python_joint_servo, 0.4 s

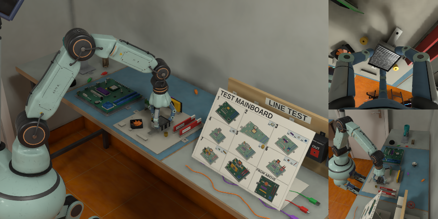R joints 23 19 93 6 56 65, 464 -192 39, 0 0 -100, 0 -100 0, 58, tips 0 -32 146, 34 18 146, -35 19 146. Torso joints 110. Base. Camera -658 -1385 1148, 58 61 -54, 72 -69 0
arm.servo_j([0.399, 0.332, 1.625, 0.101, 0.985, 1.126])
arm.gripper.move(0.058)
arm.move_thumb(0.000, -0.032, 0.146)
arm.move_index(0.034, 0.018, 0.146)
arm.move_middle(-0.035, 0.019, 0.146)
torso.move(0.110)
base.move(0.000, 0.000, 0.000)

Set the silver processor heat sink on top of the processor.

arm.servo_j([0.398, 0.323, 1.619, 0.100, 0.999, 1.130])
arm.gripper.move(0.043)
arm.move_thumb(0.000, -0.024, 0.143)
arm.move_index(0.020, 0.011, 0.143)
arm.move_middle(-0.021, 0.013, 0.142)
